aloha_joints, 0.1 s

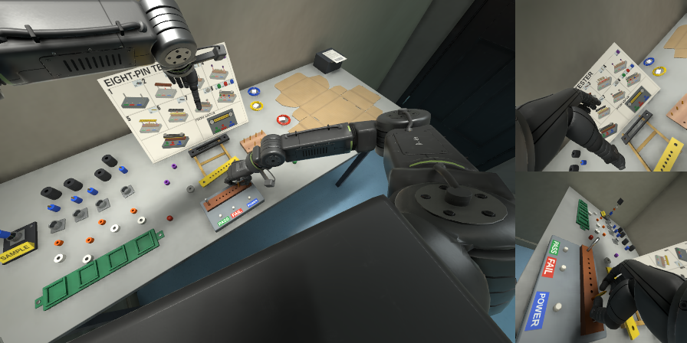R joints 56 52 -91 113 62 -33 -3, 410 -84 857, 1 7 -100, 38 92 7, 5, tips 14 26 90, 15 51 91, 6 37 55, -9 36 48, -18 35 44. L joints 111 10 -106 89 74 -71 84, 567 -47 1121, 0 0 -100, -100 0 0, 81, tips 13 10 103, 18 -89 104, 3 -90 105, -11 -90 102, -24 -88 86. Torso joints 781. Base. Camera 116 -29 1435, 47 -21 -86, -40 -92 0
[1.943, 0.171, -1.857, 1.546, 1.294, -1.243, 1.461, 1.00, 0.013, 0.010, 0.103, 0.018, -0.089, 0.104, 0.003, -0.090, 0.105, -0.011, -0.090, 0.102, -0.024, -0.088, 0.086, 0.974, 0.903, -1.581, 1.980, 1.078, -0.575, -0.054, 0.06, 0.014, 0.026, 0.090, 0.015, 0.051, 0.091, 0.006, 0.037, 0.055, -0.009, 0.036, 0.048, -0.018, 0.035, 0.044, 0.781, 0.000, 0.000, 0.000]

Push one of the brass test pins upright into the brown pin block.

[1.943, 0.171, -1.858, 1.546, 1.294, -1.243, 1.461, 1.00, 0.013, 0.010, 0.103, 0.018, -0.089, 0.104, 0.003, -0.090, 0.105, -0.011, -0.090, 0.102, -0.024, -0.088, 0.086, 0.975, 0.903, -1.579, 1.985, 1.075, -0.579, -0.048, 0.06, 0.015, 0.026, 0.090, 0.015, 0.052, 0.091, 0.006, 0.037, 0.059, -0.009, 0.034, 0.053, -0.017, 0.033, 0.049, 0.781, 0.000, 0.000, 0.000]
